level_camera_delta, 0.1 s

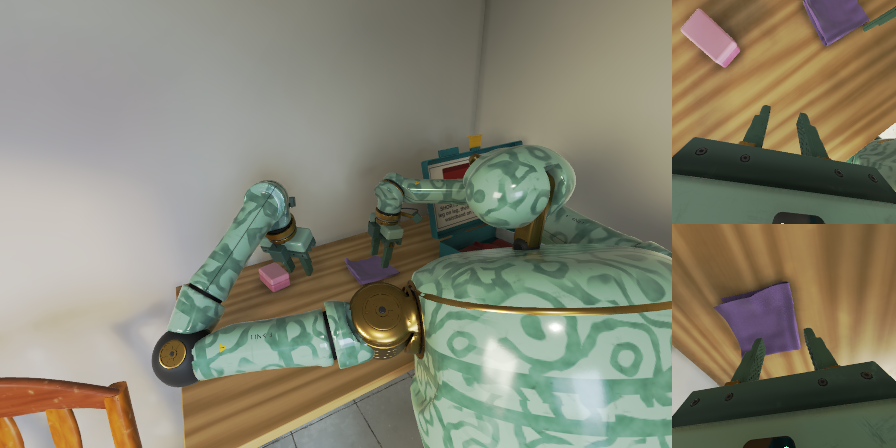R 89 473 824, -17 98 8, 34 14 -93, 55. L -115 390 655, 15 93 35, 92 0 -40, 38. Base. Camera 544, -3 40 92, 100 8 0

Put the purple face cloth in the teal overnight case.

R499514502499500498500 L500500500 B500500500
